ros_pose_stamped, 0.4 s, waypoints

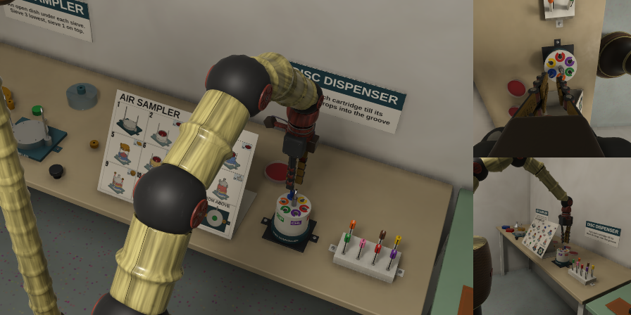R 688 189 949, 1 0 -100, -94 -34 -1, 19. Base. Camera -258 -481 2105, 53 49 -69, 71 -70 5
pose: {position: {x: 0.6877, y: 0.1889, z: 0.9489}, orientation: {x: -0.819, y: 0.573, z: -0.006, w: 0.004}}
gripper: {position: 0.0189}
base: {forward: 0.0000, left: 0.0000, turn_left: 0.000}

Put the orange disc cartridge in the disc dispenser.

pose: {position: {x: 0.6977, y: 0.1566, z: 0.9891}, orientation: {x: -0.932, y: 0.363, z: -0.005, w: 0.003}}
gripper: {position: 0.0249}
